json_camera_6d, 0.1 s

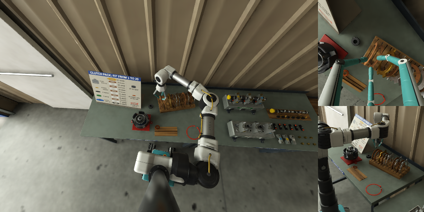R 19 -83 1072, 1 43 90, 98 -16 7, 34, tips 0 -19 199, 24 14 200, -20 12 200. Base. Camera 1117, 0 -42 -91
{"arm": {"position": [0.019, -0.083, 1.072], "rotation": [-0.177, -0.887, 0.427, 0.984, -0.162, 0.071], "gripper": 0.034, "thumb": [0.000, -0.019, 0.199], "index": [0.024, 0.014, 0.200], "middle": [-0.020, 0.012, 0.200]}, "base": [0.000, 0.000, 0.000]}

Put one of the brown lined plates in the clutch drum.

{"arm": {"position": [0.021, -0.068, 1.107], "rotation": [-0.165, -0.892, 0.421, 0.986, -0.151, 0.068], "gripper": 0.018, "thumb": [0.000, -0.015, 0.199], "index": [0.013, 0.008, 0.200], "middle": [-0.013, 0.008, 0.200]}, "base": [0.000, 0.000, 0.000]}
